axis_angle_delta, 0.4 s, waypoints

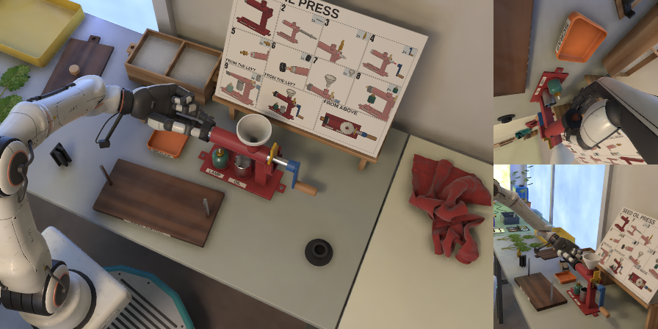R 598 -15 157, 24 -97 0, 71 17 -69, 44, tips 22 33 177, 34 99 178, 9 98 178, -14 57 87, -30 57 78. Base. Camera 127 -539 1307, 36 29 -89, 62 -78 0

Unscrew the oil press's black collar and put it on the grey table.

position: 0.2 0.1 0.0; rotation: -0.21 0.98 0.01 32.1; gripper: 2.9; thumb: 0.1 2.0 -0.5; index: -0.2 -1.1 -0.3; middle: 0.0 -0.9 -0.3; ring: 0.0 0.2 -0.6; little: 0.0 0.1 -0.5
base: 0.0 0.0 0.0
